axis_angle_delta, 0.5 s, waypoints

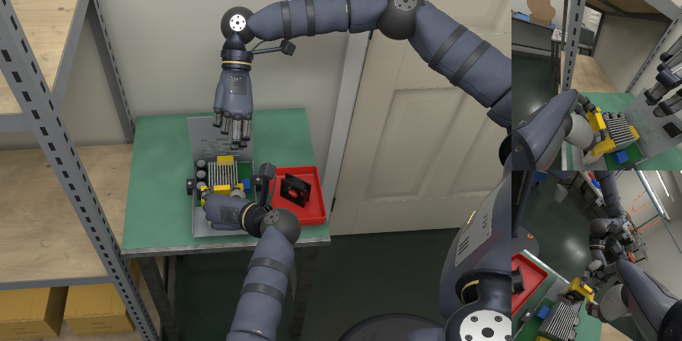R 600 -46 243, 8 17 -98, -55 83 10, 35, tips 15 22 124, 24 71 125, 7 72 125, -10 40 66, -21 39 60. L 595 30 144, 45 -68 -59, -84 -55 0, 16, tips 15 -26 124, 15 -70 125, 6 -45 63, -10 -43 56, -22 -42 51. Base. Camera 232 532 981, 30 -55 -78, -87 -49 0

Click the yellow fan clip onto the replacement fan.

right position: -0.1 0.2 0.0; rotation: -0.86 0.31 0.41 0.2; gripper: 3.5; thumb: 0.0 0.0 0.0; index: 0.0 0.0 0.0; middle: 0.0 0.0 0.0; ring: 0.0 0.0 0.0; little: 0.0 0.0 0.0
left position: 0.0 -0.2 -1.0; rotation: -0.42 -0.09 -0.90 0.3; gripper: 0.1; thumb: 0.5 -4.1 -1.9; index: 0.9 4.5 -2.3; middle: 0.0 0.0 0.0; ring: 0.0 0.0 0.0; little: 0.0 0.0 0.0
base: 0.0 0.0 0.0
